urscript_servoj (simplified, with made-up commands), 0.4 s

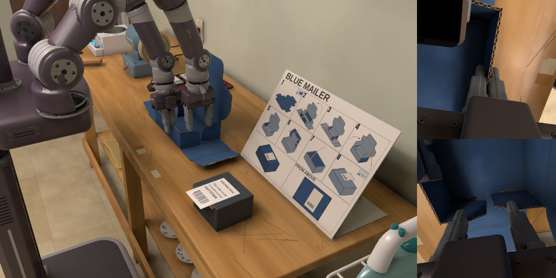R joints -8 44 14 98 -1 23 -82, 464 -135 78, 1 -1 -100, 100 2 1, 58. L joints -30 36 43 79 39 22 -96, 393 -61 44, -4 -25 -97, -100 0 4, 7. Torso joints 747. Base. Camera -54 -1175 724, 40 76 -52, 88 -47 0
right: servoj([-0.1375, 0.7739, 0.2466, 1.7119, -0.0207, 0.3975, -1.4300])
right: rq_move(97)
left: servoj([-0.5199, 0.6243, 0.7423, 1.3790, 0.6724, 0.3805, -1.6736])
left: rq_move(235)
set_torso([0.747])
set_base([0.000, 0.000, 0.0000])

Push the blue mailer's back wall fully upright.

right: servoj([-0.1355, 0.7817, 0.2515, 1.7107, -0.0135, 0.3875, -1.4380])
right: rq_move(108)
left: servoj([-0.5175, 0.6117, 0.7413, 1.3898, 0.6666, 0.3838, -1.6698])
left: rq_move(173)
set_base([0.000, 0.000, 0.0001])
